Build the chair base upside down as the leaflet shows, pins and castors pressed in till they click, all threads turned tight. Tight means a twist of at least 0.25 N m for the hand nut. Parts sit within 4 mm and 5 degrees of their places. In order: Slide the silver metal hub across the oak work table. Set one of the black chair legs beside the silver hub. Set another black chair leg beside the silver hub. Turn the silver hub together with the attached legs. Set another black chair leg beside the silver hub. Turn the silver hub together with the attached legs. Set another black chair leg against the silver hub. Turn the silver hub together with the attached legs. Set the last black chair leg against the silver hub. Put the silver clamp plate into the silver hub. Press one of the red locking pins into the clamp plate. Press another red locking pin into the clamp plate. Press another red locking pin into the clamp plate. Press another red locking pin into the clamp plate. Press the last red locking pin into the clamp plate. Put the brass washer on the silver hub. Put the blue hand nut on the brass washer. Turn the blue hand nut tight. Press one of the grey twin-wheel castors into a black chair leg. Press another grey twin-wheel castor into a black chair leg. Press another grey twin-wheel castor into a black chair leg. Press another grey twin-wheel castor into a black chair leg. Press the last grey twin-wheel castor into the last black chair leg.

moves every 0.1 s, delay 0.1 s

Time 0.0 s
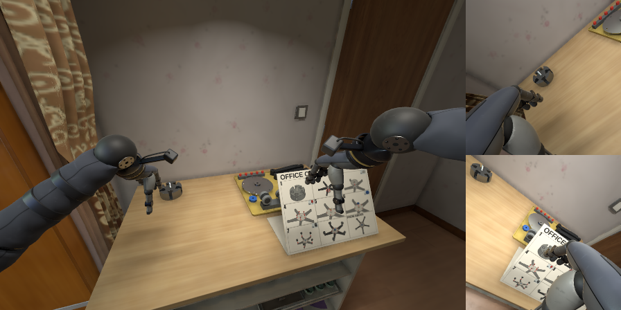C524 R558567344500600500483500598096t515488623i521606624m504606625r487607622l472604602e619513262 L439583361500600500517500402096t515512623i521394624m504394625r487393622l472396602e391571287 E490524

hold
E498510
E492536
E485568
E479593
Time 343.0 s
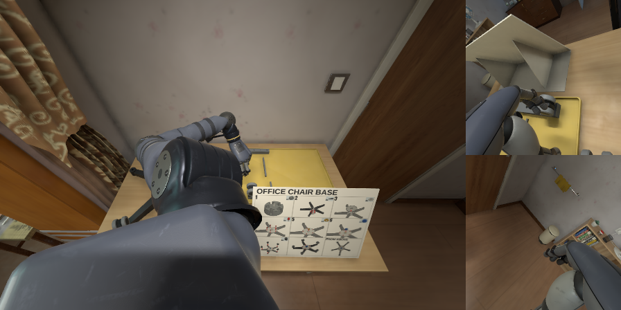C548 R621559191500600500595500531096t515488623i521606624m504606625r487607622l472604602e549505119 L509656370499600501451499587062t515492624i524415625m506415625r490460566l479461559e444593345 E572548

L531502474499531500500
L531506475499530500500
L524512481499522499500
L514517488500513499500
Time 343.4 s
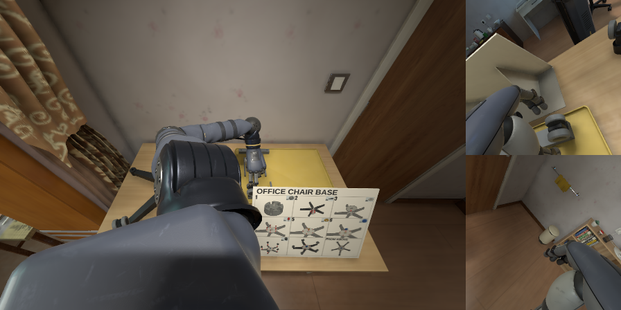C548 R621559191500600500595500531096t515488623i521606624m504606625r487607622l472604602e549505119 L520657361499600500489500599062t515492624i524415625m506415625r490460566l479461559e454593352 E572548

L506512494500506499500
hold
hold
hold
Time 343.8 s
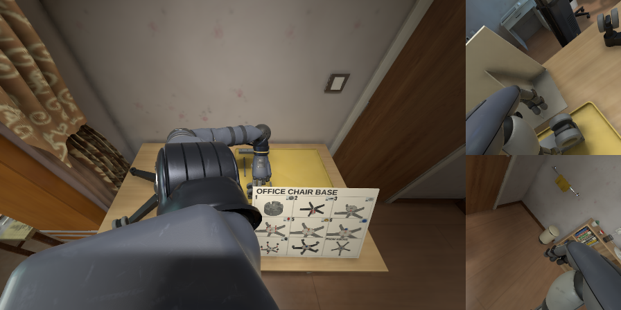C548 R621559191500600500595500531096t515488623i521606624m504606625r487607622l472604602e549505119 L524662358500600500502500600062t515492624i524415625m506415625r490460566l479461559e459596352 E572548

L500516499
L500531499
L500533499
L500524500
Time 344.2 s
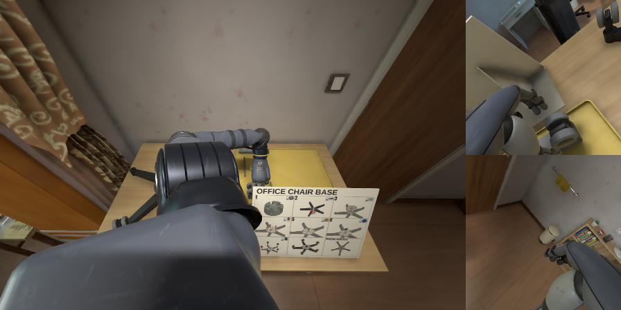C548 R621559191500600500595500531096t515488623i521606624m504606625r487607622l472604602e549505119 L524668357500600500501500600062t515492624i524415625m506415625r490460566l479461559e461599351 E572548

L500513501
L500504500
L500500500
hold
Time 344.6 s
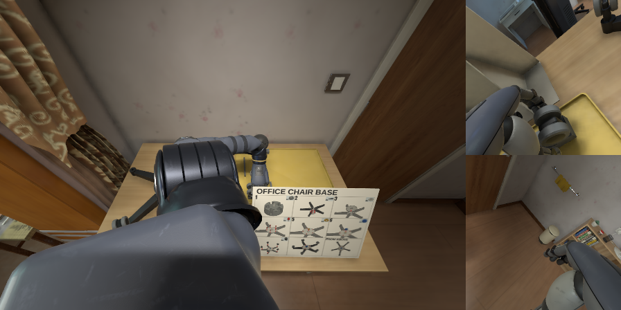C548 R621559191500600500595500531096t515488623i521606624m504606625r487607622l472604602e549505119 L524675357500600500501500600062t515492624i524415625m506415625r490460566l479461559e463602349 E572548

Lt500496500i500504500m500504500
Lt500488500i500512500m500512500
Li500512500m500512500
Lt500489500i500512500m500512500
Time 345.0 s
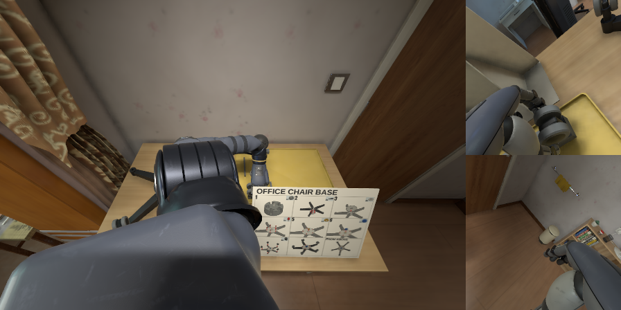C548 R621559191500600500595500531096t515488623i521606624m504606625r487607622l472604602e549505119 L524675357500600500501500600048t515485625i524422626m506422625r490460566l479461559e463602349 E572548

Lt500501500i500501500m500501500
Lt501485497i499506498m500506497r500500499l500500499
L500500500500500501500t503468491i498513496m500513494r500500497l500500497
Lt504458485i498520495m500519493
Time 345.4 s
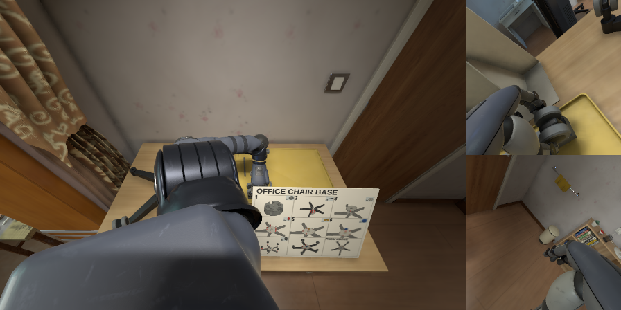C548 R621559191500600500595500531096t515488623i521606624m504606625r487607622l472604602e549505119 L524675357500600500501500600042t515483624i524426625m506426625r490460565l479461559e463602349 E572548

L500497500i498520495r500500497
L499485500t504459485i498523494m499521493r500500497l501499498
L496473500500499500500m499522492l501499498
L480470501500491500500r500500497l501499498
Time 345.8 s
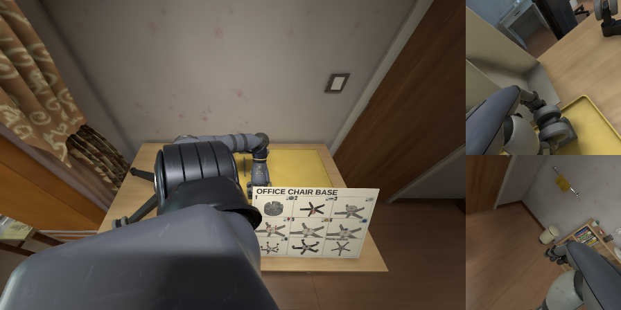C548 R621559191500600500595500531096t515488623i521606624m504606625r487607622l472604602e549505119 L524671357500600500501500600040t515481624i524426625m507426625r490460561l479460556e462601350 E572548

L462474503499481500500i497522494r500499497l500500498
L450481505499475499500
L445486506499471499500m498521493r500499498l500500498e443491463
L444490507500468500500
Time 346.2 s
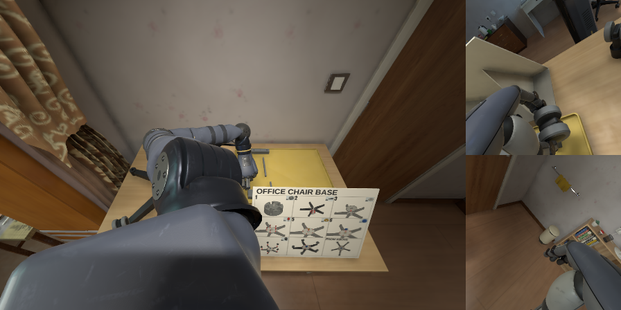C548 R621559191500600500595500531096t515488623i521606624m504606625r487607622l472604602e549505119 L508661359501600499473501596040t515481624i524426625m507426625r490459558l479460553e444592347 E572548

L447493508500468500500e458503451
L450494509499468500500r500499499l500499499e471515447
L452495510499468500500e482522447
L454497511499469500500e487516455
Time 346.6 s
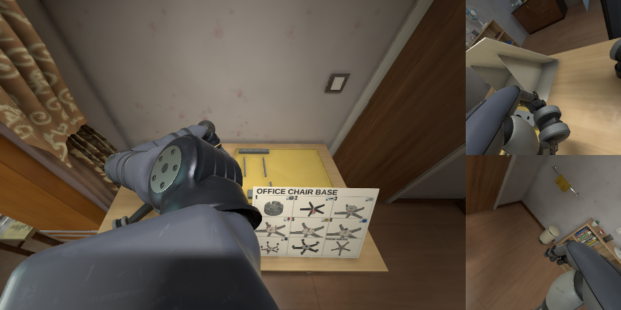C548 R621559191500600500595500531096t515488623i521606624m504606625r487607622l472604602e549505119 L485657363502600499432502573040t515481624i524426625m506426625r490458557l478459552e426594326 E572548

L456497513499469500500t504460486i498521495m499520493r499499499e494514462
L458498514499469501500e498513467
L460499514498468501500
L461499514498468500500t504462486
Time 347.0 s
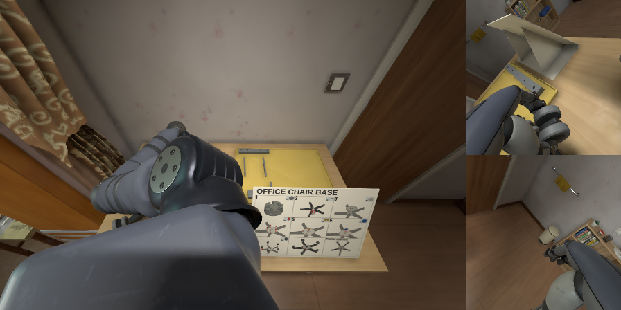C548 R621559191500600500595500531096t515488623i521606624m504606625r487607622l472604602e549505119 L467656369503600498406503535040t515481625i524426625m506426625r490457556l478458551e423600309 E572548

L462498515499469500500t504462487i498520495m500519494
L463498516499469500500t504463487
L464498517499469501500
L464499516499469501500t504464488i498519495m499518494
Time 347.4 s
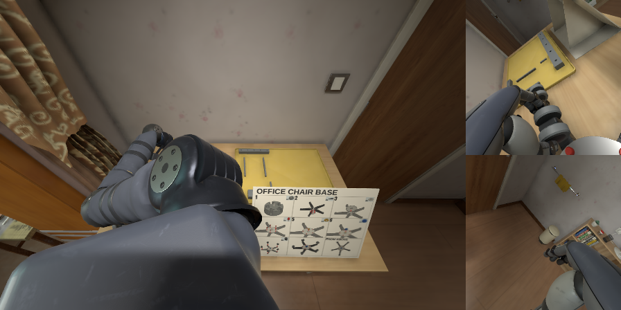C548 R621559191500600500595500531096t515488623i521606624m504606625r487607622l472604602e549505119 L450655375504600497401504488040t515481624i524426625m506426625r490457556l478458551e421601301 E572548

L465499516499469501500
L466500515499468501500
L465500515499468501500
L465500514499469501500t503465489
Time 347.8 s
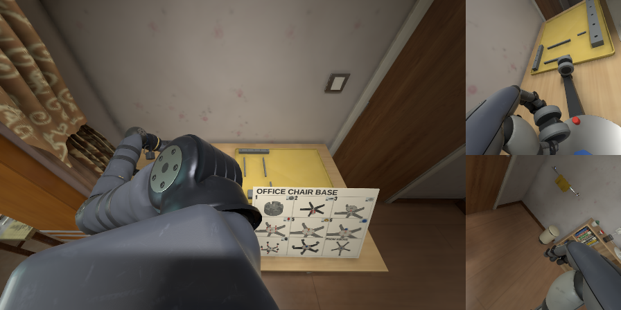C548 R621559191500600500595500531096t515488623i521606624m504606625r487607622l472604602e549505119 L435655382505600497417502444040t515481624i524426625m506426625r490457556l478458551e420601296 E572548

L464500513499469501500
L464500512500469501500
L464501511500469501500
L464501510499468501500
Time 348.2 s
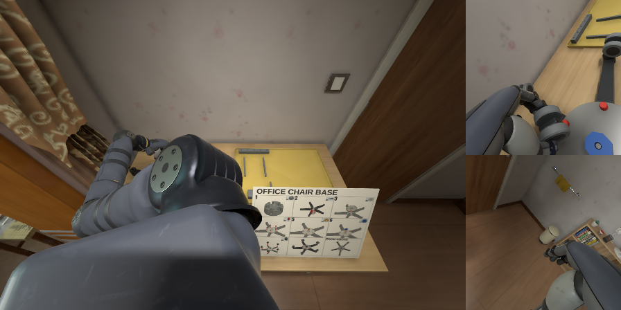C548 R621559191500600500595500531096t515488623i521606624m504606625r487607622l472604602e549505119 L420655388505600498451501413040t515481625i524426625m506426625r490457556l478458551e420601293 E572548

L463502508499468501500
L462503507500469502500
L462503506500469502500
L461504505500468501500
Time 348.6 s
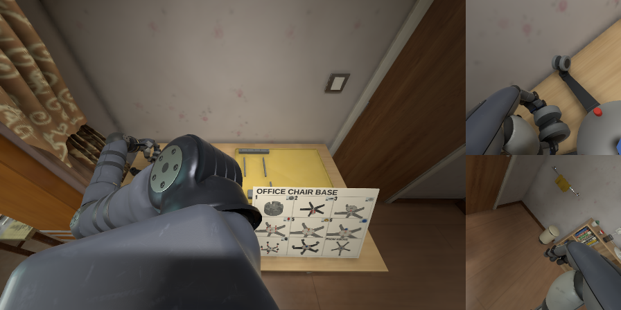C548 R621559191500600500595500531096t515488623i521606624m504606625r487607622l472604602e549505119 L404657391505600499495499400040t515481625i524426625m506426625r490457556l478458551e420601292 E572548

L460505504500468501500
L459506503500469501500
L458506502500469501500
L457509502500469501500
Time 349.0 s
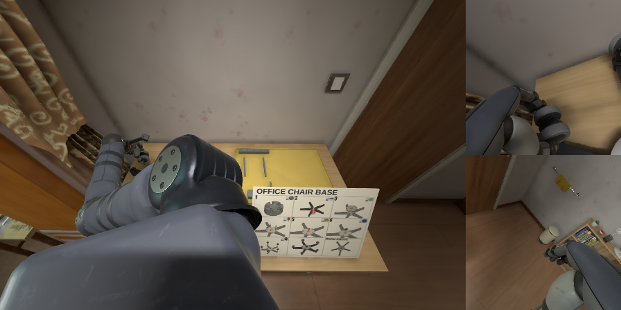C548 R621559191500600500595500531096t515488623i521606624m504606625r487607622l472604602e549505119 L386659393505600501541499409040t515481625i524426625m506426625r490457556l478458551e421602295 E572548

L457512501500469501500
L466516502499476501500
L478519502499485501500
L490515501500493501500
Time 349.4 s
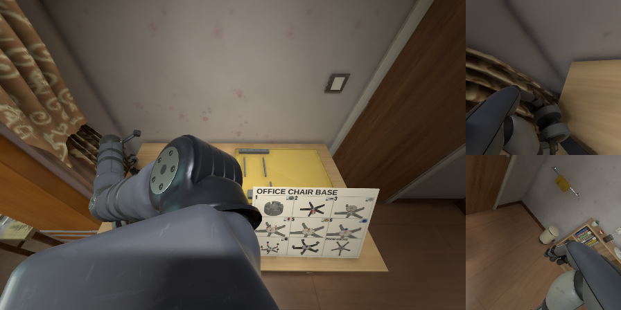C548 R621559191500600500595500531096t515488623i521606624m504606625r487607622l472604602e549505119 L370664393504600503573499432040t515481625i524426625m506426625r490457556l478458551e423602304 E572548

hold
hold
L500499500
hold
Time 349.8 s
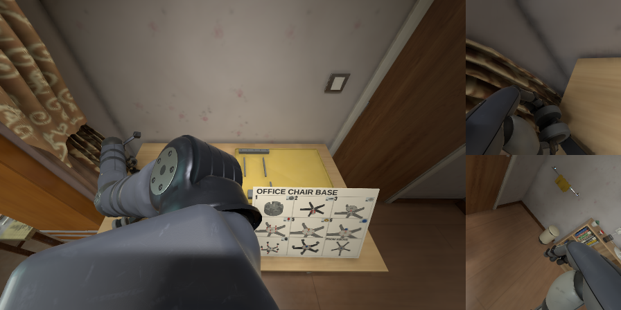C548 R621559191500600500595500531096t515488623i521606624m504606625r487607622l472604602e549505119 L368667393503600503576500434040t515481625i524426625m506426625r490457556l478458551e424603307 E572548

hold
L500501501499499501500
L499502502498499500500
L499502502
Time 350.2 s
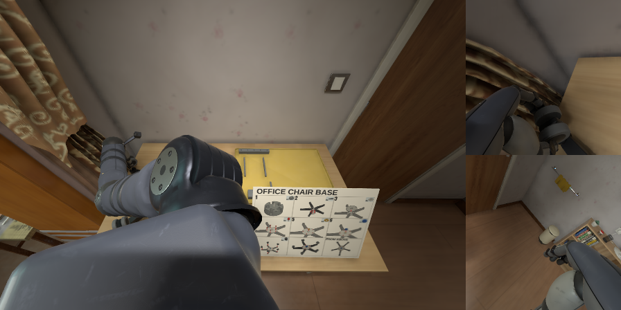C548 R621559191500600500595500531096t515488623i521606624m504606625r487607622l472604602e549505119 L368668393503600502576499435040t515481625i524426625m506426625r490457556l478458551e424603308 E572548

L499502501
L500504500
L500505500
L500504500
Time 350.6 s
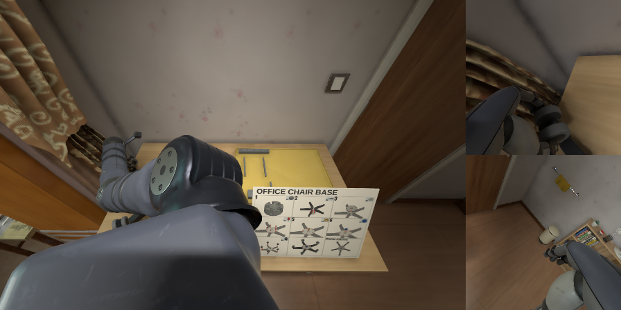C548 R621559191500600500595500531096t515488623i521606624m504606625r487607622l472604602e549505119 L368669394503600501576498435040t515481625i524426625m506426625r490457556l478458551e424602310 E572548

hold
hold
hold
L499503501
L499506503501500501500
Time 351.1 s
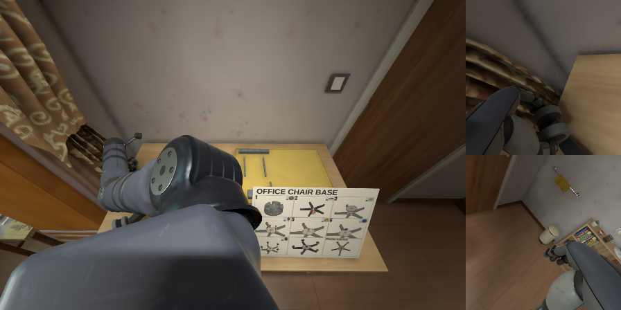C548 R621559191500600500595500531096t515488623i521606624m504606625r487607622l472604602e549505119 L368670394503600501576498435040t515481625i524426625m506426625r490457556l478458551e425602311 E572548

L499507504
L499507503
L499511501500500500500
L499514500t503465489i497517496m500516495
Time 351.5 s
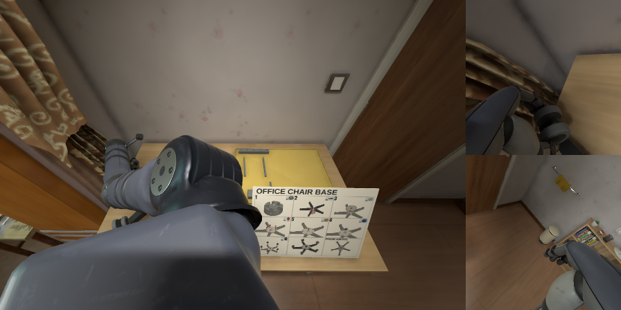C548 R621559191500600500595500531096t515488623i521606624m504606625r487607622l472604602e549505119 L367673395503600502576499435040t516482625i524427625m506427625r490457556l478458551e426602313 E572548

L499514500
L499518499t503462488i498517496m500516495
Lt503459486i498520495m499519493
Lt504457485
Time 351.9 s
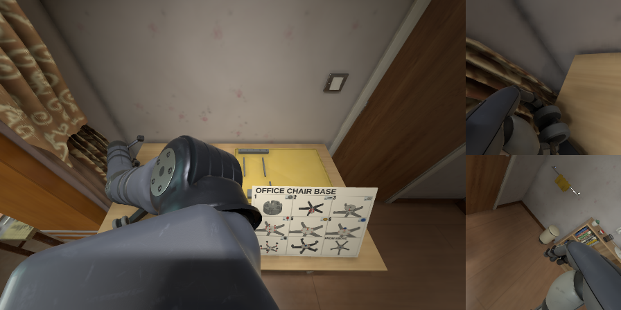C547 R621560191500600501595500531096t515488623i521606624m504606625r487607622l472604602e548505120 L367675397503600503576500435040t516483624i523428625m506428625r490457556l478458551e426602318 E572548

L498511499i498521494
L498505499
L498501499
L499497499
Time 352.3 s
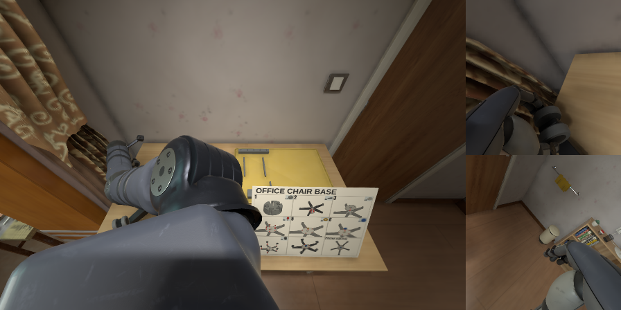C548 R621559191500600500595500531096t515488623i521606624m504606625r487607622l472604602e548505119 L367674396503600502576499435040t516483624i523428625m506428625r490457556l478458551e426602316 E572548

L499497499
L499497499
Lt503459486i498519495m500518493
hold
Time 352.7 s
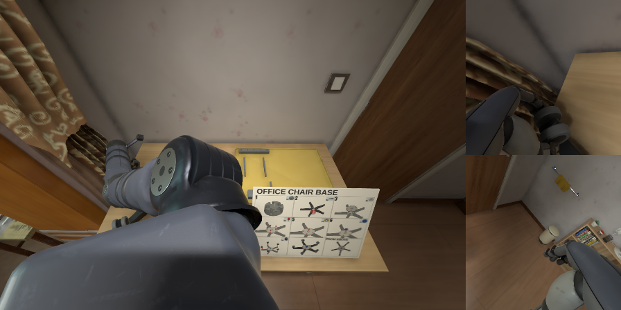C548 R621559191500600500595500531096t515488623i521606624m504606625r487607622l472604602e549505119 L368674395503600502576499435040t516483624i523428625m506428625r490457556l478458551e426603313 E572548

Lt502469492i499514497m500513496
Lt500489499i500505499m499505499
Lt500501500i500499500m499499500
Lt500502500i499498500m499498500
Lt500502500i500497500m500497500
L500499500t500503500i500496500m500496500
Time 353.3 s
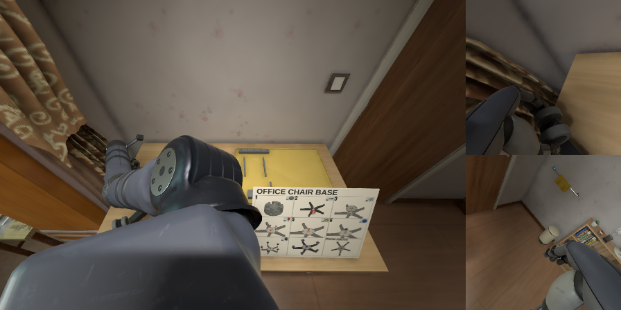C548 R621559191500600500595500531096t515488623i521606624m504606625r487607622l472604602e549505119 L367673395503600502576499435045t516486625i524426625m506427625r490457556l478458551e426603313 E572548

Lt499509499i500489500m500489500r500501502l500501502
Lt499507499r500502506l501502505
Lt499503500r500500505l500501504
Lr500501503
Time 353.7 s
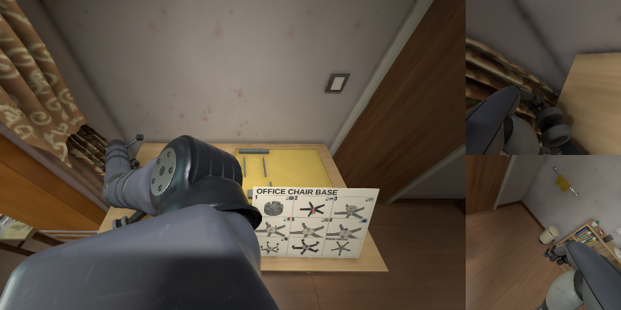C548 R621559191500600500595500531096t515488623i521606624m504606625r487607622l472604602e549505119 L367673395503600502576499435063t515494624i523416625m506416625r490459560l478460555e426602313 E572548

L500497500t500498500m501499500r500500502l500500502
L501482500r500500502
L503467498t500499500r500500502
L516461490r500500502l500500502
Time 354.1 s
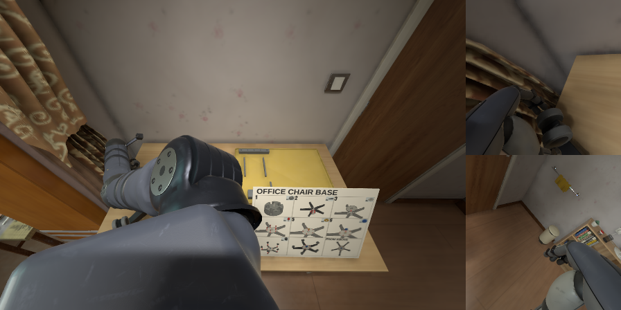C548 R621559191500600500595500531096t515488623i521606624m504606625r487607622l472604602e549505119 L367670395503600502576499435062t515492624i523415625m506415625r490459563l478460557e425602312 E572548

L530463482500501500500r500500502e497510459
L542466476r500500502l501500501
L549469473499501501500l501500501
L553472472499501501500r500501501l501501501
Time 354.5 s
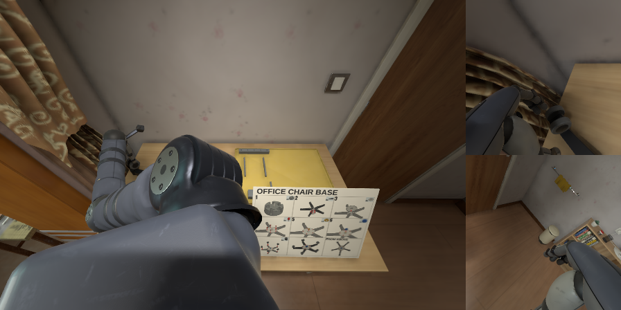C548 R621559191500600500595500531096t515488623i521606624m504606625r487607622l472604602e549505119 L379654389502600503576500435062t515492624i523415625m507415625r490459565l478460559e424605296 E572548

L554473472499502500500
L553472471
L552472470498501499500
L550474471498501500500
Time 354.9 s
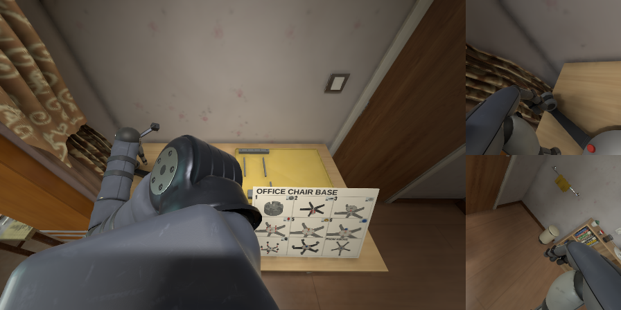C548 R621559191500600500595500531096t515488623i521606624m504606625r487607622l472604602e549505119 L403640375500600502575501433062t515492624i523415625m507415625r490460566l479461560e427609277 E572548

L546476474
L538480478499501499500
L529485483
L518492490498501499500
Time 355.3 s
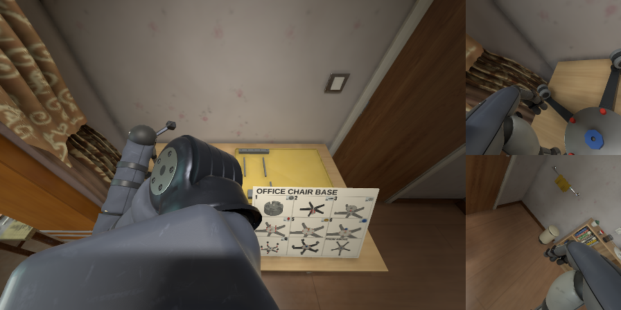C548 R621559191500600500595500531096t515488623i521606624m504606625r487607622l472604602e549505119 L419631365499600501574501433062t515492624i523415625m507415625r490460566l479461560e429610272 E572548

hold
hold
hold
hold
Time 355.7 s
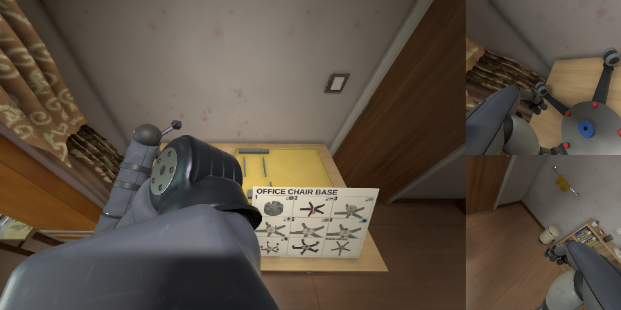C548 R621559191500600500595500531096t515488623i521606624m504606625r487607622l472604602e549505119 L424629362500600500573500432062t515492624i523415625m507415625r490460566l479461560e430610271 E572548

hold
hold
hold
hold
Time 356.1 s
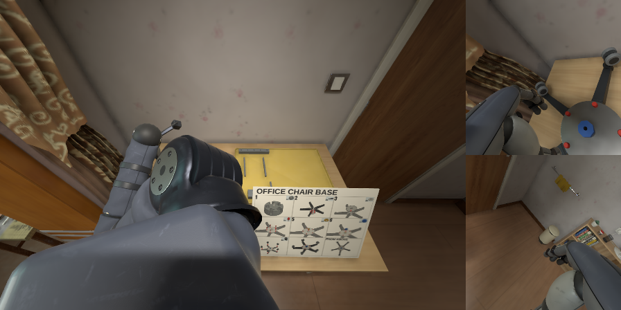C548 R621559191500600500595500531096t515488623i521606624m504606625r487607622l472604602e549505119 L424629363500600500573500432062t515492624i523415625m507415625r490460566l479461560e430610271 E572548

hold
hold
hold
hold
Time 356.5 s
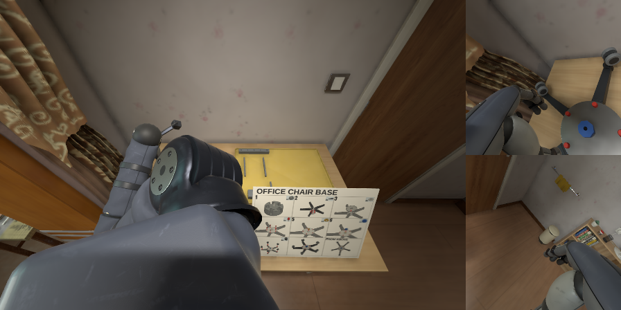C548 R621559191500600500595500531096t515488623i521606624m504606625r487607622l472604602e549505119 L424629363500600500573500432062t515492624i523415625m507415625r490460566l479461560e430610271 E572548

done
